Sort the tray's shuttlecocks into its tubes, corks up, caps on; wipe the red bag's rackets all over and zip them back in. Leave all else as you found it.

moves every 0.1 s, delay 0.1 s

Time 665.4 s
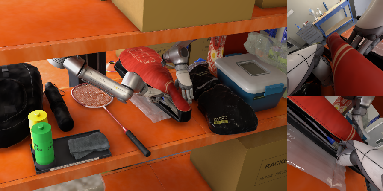C534 R527762614516599493586490550045t529590592i528648612m505654621r484645616e418686606 L559756629494600497462500592081t510499634i521402635m506401635r489407632e583696738

R502500503497500504500t498490505i501506494
Rt499496502
Rt501503497i502506493r499505496
Rt502510493i501503496r498507494
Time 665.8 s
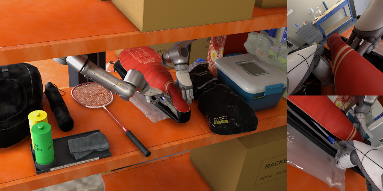C534 R527762614512599491586494550054t528583592i528651610m505655620r484646615e421681606 L559756629494600498462500592081t510499634i521403635m506401635r489407632e583696738

Rt503515490i500499500m500505495r497508493
Rt503515493i500498502m500508492r497508492
Rt502512497i501502498r499503497
Rt500503507i501503497m500505495r500501499
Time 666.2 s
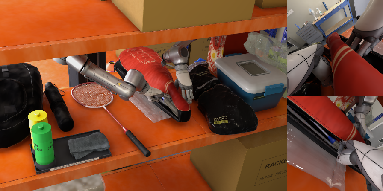C534 R527762614512599491586494550039t531599584i528650610m504658618r483649613e421682606 L559756629494600497462500592081t510499634i521402635m506401635r489407632e583696738

Rt497491518m501502498
Rt496485518r500501499
Rt497487509
Rt498488503r499502498
